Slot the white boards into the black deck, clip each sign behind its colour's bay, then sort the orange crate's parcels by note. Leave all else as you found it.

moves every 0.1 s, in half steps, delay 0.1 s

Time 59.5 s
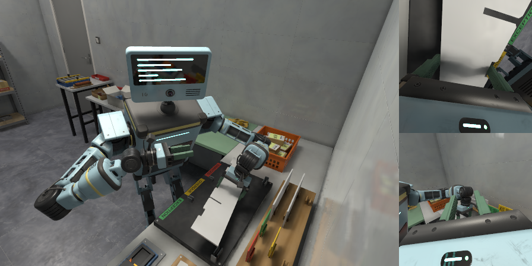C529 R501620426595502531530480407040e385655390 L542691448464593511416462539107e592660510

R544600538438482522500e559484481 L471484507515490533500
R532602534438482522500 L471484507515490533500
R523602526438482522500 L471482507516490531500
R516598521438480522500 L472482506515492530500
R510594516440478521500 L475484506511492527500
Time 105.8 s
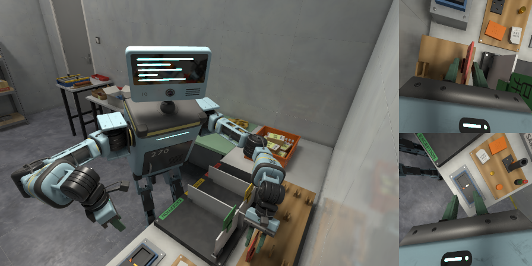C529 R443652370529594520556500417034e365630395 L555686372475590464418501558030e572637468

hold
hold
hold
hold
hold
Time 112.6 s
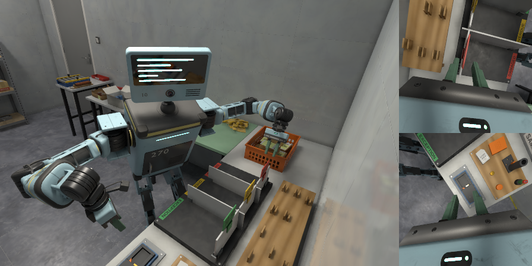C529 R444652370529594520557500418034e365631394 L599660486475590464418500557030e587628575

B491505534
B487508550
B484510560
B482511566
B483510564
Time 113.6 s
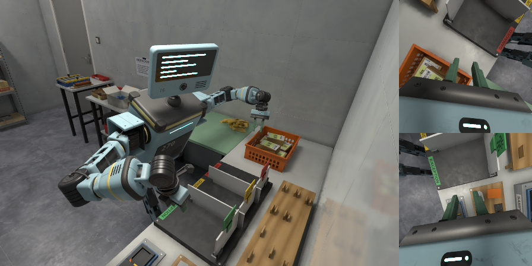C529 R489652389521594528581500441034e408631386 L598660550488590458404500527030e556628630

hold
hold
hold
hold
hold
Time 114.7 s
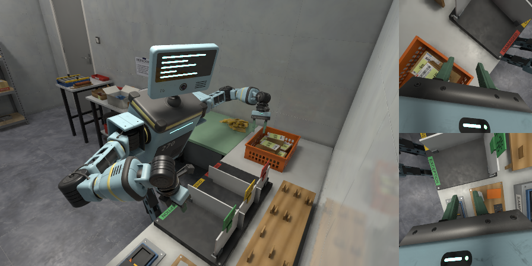C529 R489652389521594528581500441034e407631386 L604665552496591458400499508067e555627631

L572552535506434502534
L574552536507432501500
L574554539507432501500
L574554539506434499500
L569552535506436499500
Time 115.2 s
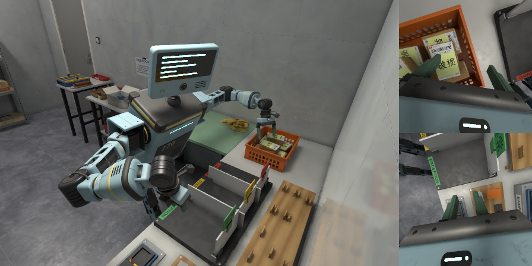C529 R489652389521594528581500441034e407631386 L624679562517593468414499449108e557627630

L551550526504452501500
L532544518504470501500
L514526508503486500500
hold
hold
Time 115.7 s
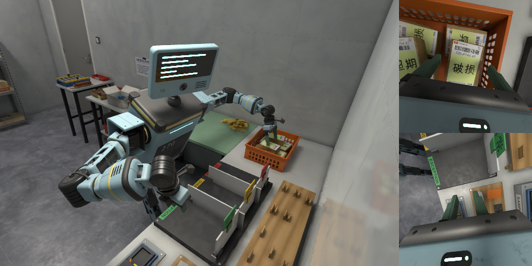C529 R489652389521594528581500441034e407631386 L633689567526594478434500425108e560629627

hold
L500520500
L500542500500500497495
L499554502
L500552500500500500495
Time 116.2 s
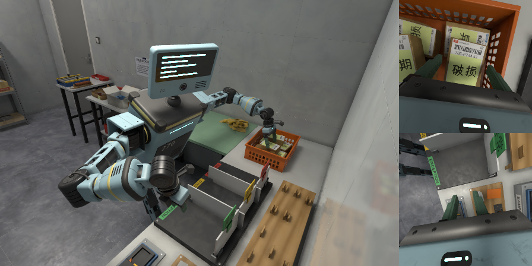C529 R489652389521594528581500441034e407631386 L633698568527594478434501425098e560629627

L500544500
L500532500500500500495
L500518500
L500506500500500500495
hold
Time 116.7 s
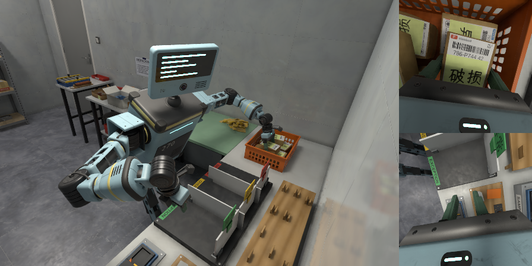C529 R489652389521594528581500441034e407631386 L633704567526594478434501425090e561631626

L500500500500500500495
hold
L500498500500500500495
L500486500500500500504
L500470500
L500442500
L497418497
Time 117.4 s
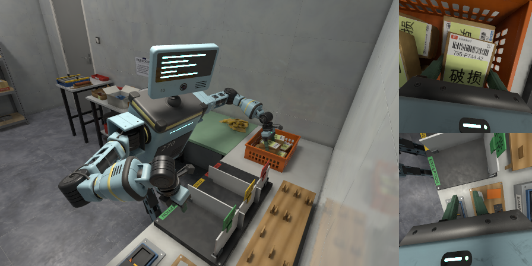C529 R489652389521594528581500441034e407631386 L633697568526594478434501425088e560629627

L489410488500506500500
L480416474500514500500
L466434450500526500500
L449448426500538500500
L438462409502548501500
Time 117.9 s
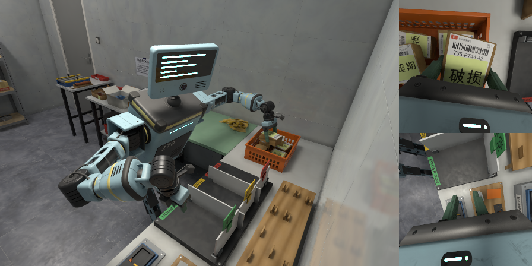C529 R489652389521594528581500441034e407631386 L626678557522594474421501438088e560628627

L431470401500552503500
L430478399499554502500
L427484400500556500500e540512460
L427492400500554500500e544510448
L425496398499554502500e546508440
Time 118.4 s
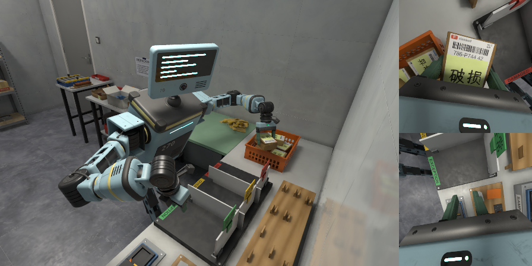C529 R489652389521594528581500441034e407631386 L607672530506594467401501484088e570631616

L427504400499554502500e546510434
L427508400500554500500
L427516403500554500500
L429520404500552500500
L432522409499550502500
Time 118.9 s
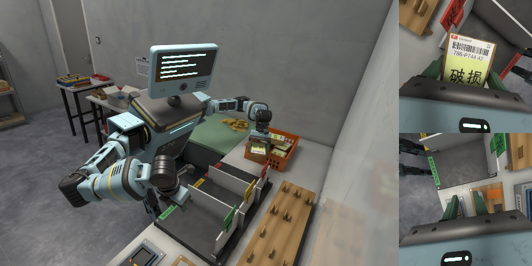C529 R489652389521594528581500441034e407631386 L588676503489594469406500534088e582636595

L439522420499546502500e526514413
L455516441500532500500
L472508462500520500500
L487504484
hold
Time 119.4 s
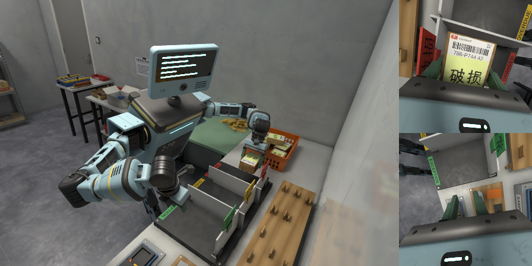C529 R489652389521594528581500441034e407631386 L577680488480594473418499558088e587638580

hold
L500498500
hold
hold
L500512500
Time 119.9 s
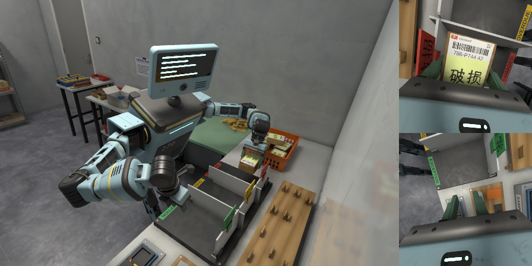C529 R489652389521594528581500441034e407631386 L577680488480594473418500558088e587638580

L500532500
L500560500
L500580497
L500592497
L500592497
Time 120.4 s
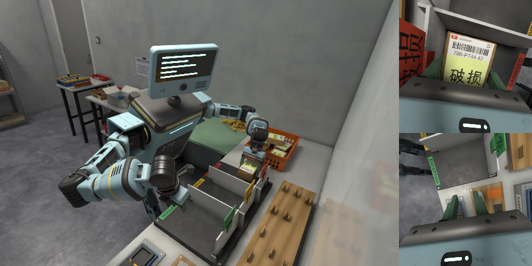C529 R489652389521594528581500441034e407631386 L577697488480594473418499558088e586646580

L498576499e495524496
L498558499
L501536498498502499500
L500526500
L500514500
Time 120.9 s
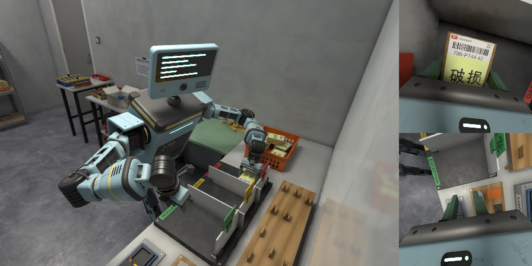C529 R489652389521594528581500441034e407631386 L577712488480594473419500558088e585651579

hold
hold
L499502502500500500511
hold
hold
hold
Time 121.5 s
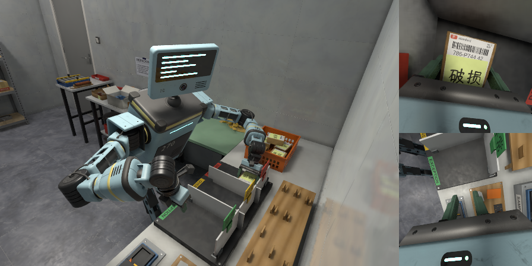C529 R489652389521594528581500441034e407631386 L577712488480594472419500558099e585651579

L500492500
L500476500
L500450500
L500420500
L502404504502496501500
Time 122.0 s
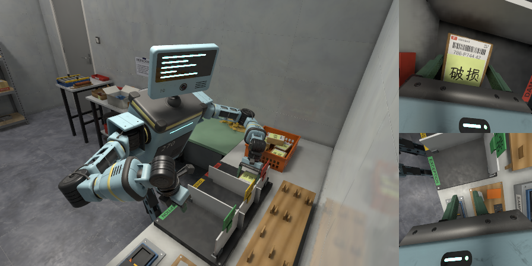C529 R489652389521594528581500441034e407631386 L577705488480594472419500558099e585647580

L507402508502490501500
L511420519500480500496
L518446532500466500500e495468542
L528470545500452500500
L533490555500440500500
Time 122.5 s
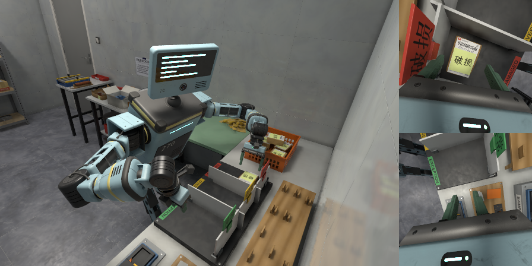C529 R489652389521594528581500441034e407631386 L580684493486594469409500541095e585639588

L535502562500432500500
L537506563500432500500
L538506564500432500500
L538506567500430500500
L537506569500430500500
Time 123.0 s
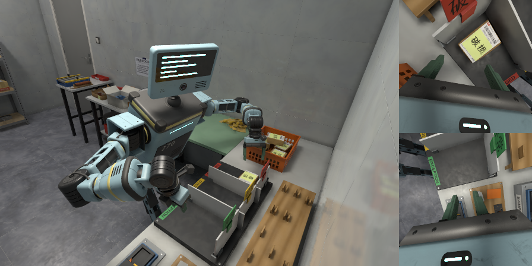C529 R489652389521594528581500441034e407631386 L590684510507594467402500479095e577636606

L536506567500432500500
L536506567500432500500
L537504569500432500500
L536506570500430500500
L536506570500430500500
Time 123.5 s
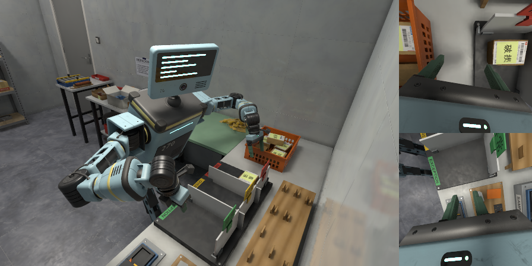C529 R489652389521594528581500441034e407631386 L599686529526594477434500425095e569633618

L534506569500432500500
L535506572502430501500
L532504569502432501500
L533504570501432498500
L530506571501430498500
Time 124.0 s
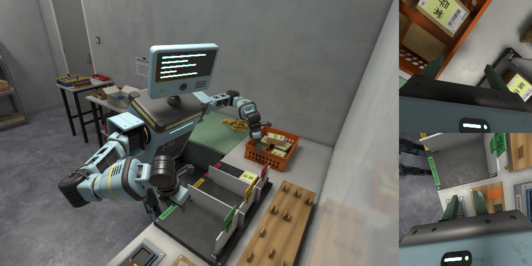C529 R489652389521594528581500441034e407631386 L608687548534594498493500400095e565631622

L530506571500430500500
L530504571500432500500
L529504569500432500500
L527506568500432500500
L527508565500434500500
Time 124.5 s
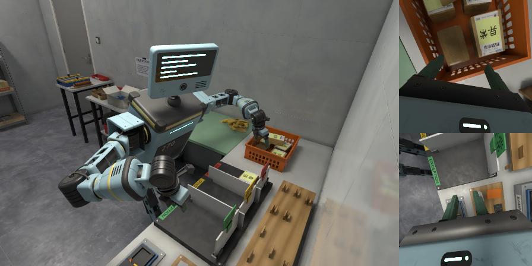C529 R489652389521594528581500441034e407631386 L616688567529594519555500416095e563630624

L522524556501444498500
L515548538501462498500
L508560522500478500500
L502554507
L500538500
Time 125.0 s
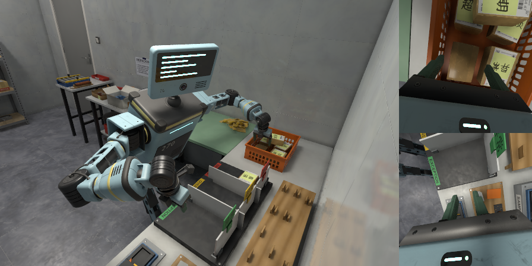C529 R489652389521594528581500441034e407631386 L620699578520594529582500443095e564632623

hold
L500502500
hold
hold
L497520500
L497540500501502498500
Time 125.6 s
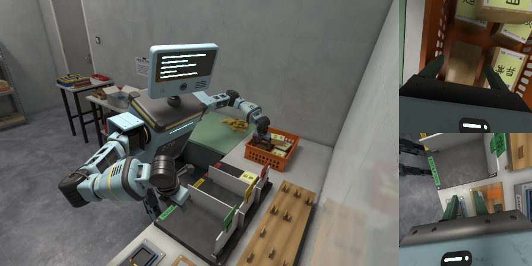C529 R489652389521594528581500441034e407631386 L620702578521594528582500442095e565633623

L497550500
L500548500500500500495
L500544500
L500534500
L498520499500500500495
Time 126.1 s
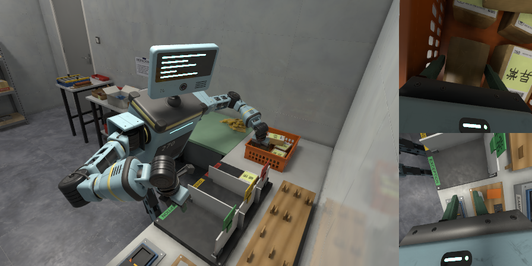C529 R489652389521594528581500441034e407631386 L620716578521593529581500442090e566636621

hold
L500500500500500500495
hold
L500498500500500500495
hold
L500500500500500500495
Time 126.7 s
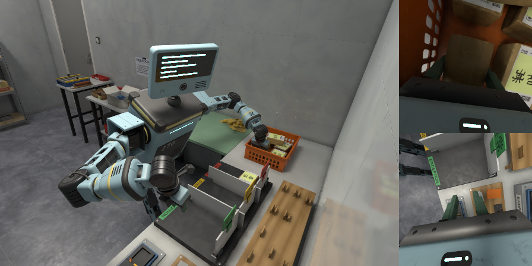C529 R489652389521594528581500441034e407631386 L620716578521593529581500442081e567636620

L500498500
L500486500500500500504
L500468500
L500442500
L500418500
L500400500
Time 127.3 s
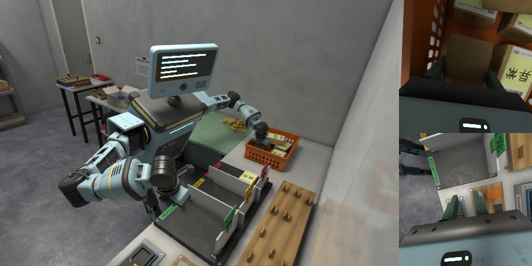C529 R489652389521594528581500441034e407631386 L620707578521593529581500442080e565633623

L500394500
L500392500
L498396499500502500500
L490406487494504501500
L480422468483506502500
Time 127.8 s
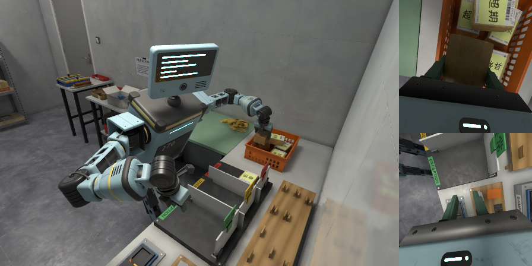C529 R489652389521594528581500441034e407631386 L619679578521594528581499441080e562629625

L458454430465512505500
L438482399448518507500
L428494383441522506500e474492526
L425494380438522507500
L425492380438524507500
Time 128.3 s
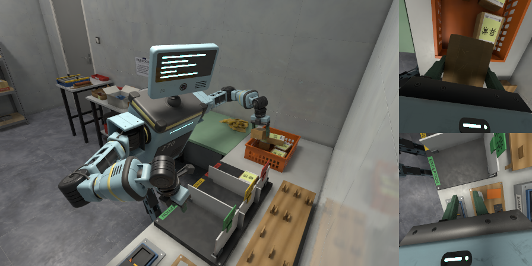C529 R489652389521594528581500441034e407631386 L605671555518597486572477434080e557626629

L425490383440524508500
L423488382437522508500
L424486384437522508500
L427486393441522506500
L433486402447520506500
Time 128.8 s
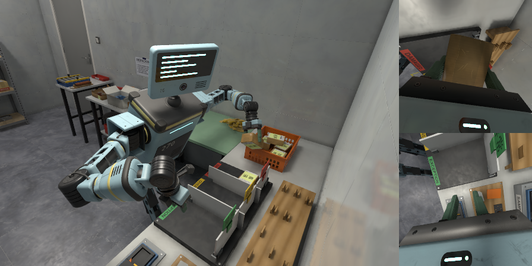C529 R489652389521594528581500441034e407631386 L585667523504575434561445442080e555626631

L453488428462514505500
L470494455476508504500
L485498477486504502500
hold
hold
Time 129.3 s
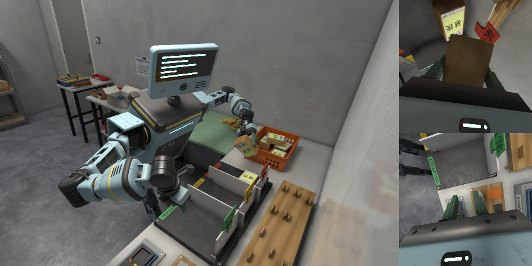C529 R489652389521594528581500441034e407631386 L576665509496555417557433453080e558627629

hold
L493500484510496500500
L485498465521494499500
L479496447531490497500
L476492437538486495500e591528391
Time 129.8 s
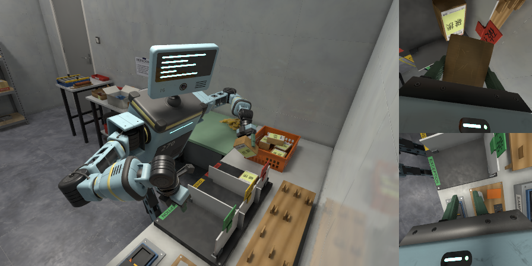C529 R489652389521594528581500441034e407631386 L574665505498564423558438447080e567632620

L476492431541482494500e596514362
L475496429542482493500e588498337
L473502429543482494500e569488319
L469506426545482495500e548480310
L468514425548482495500e523474306
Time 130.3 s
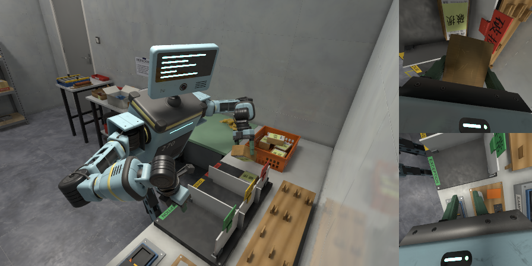C529 R489652389521594528581500441034e407631386 L567665485512588454565458437080e588631576

L463520424549482493500e500462312
L462526420551482495500e473438317
L461534415553480494500e449446318
L464536417551482495500e432472329
L463536424547484496500e419476349
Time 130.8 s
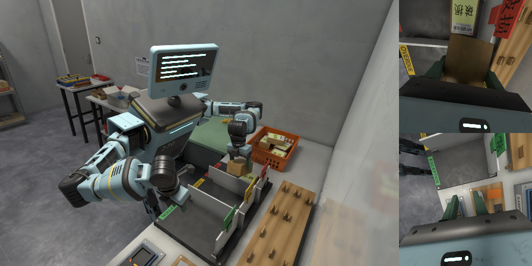C529 R489652389521594528581500441034e407631386 L558672464520598502576486436080e579620527

L470532442535486498500e422476386
L479518460522490498500e438478424
L489510478511494499500e463486460
L496504492
hold
